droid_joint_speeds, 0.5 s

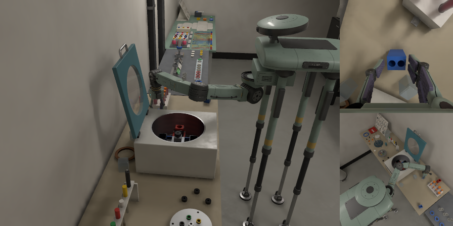R joints -37 103 96 85 76 85 10, 798 -54 87, 0 0 -100, -84 -54 0, 60. Torso joints 598. Base. Camera 501 1542 1036, 11 -85 -52, -99 -13 0

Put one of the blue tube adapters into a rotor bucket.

[0.00, 0.00, 0.00, 0.00, 0.00, 0.00, 0.00, 0.74, 0.000, 0.000, 0.000, 0.000]
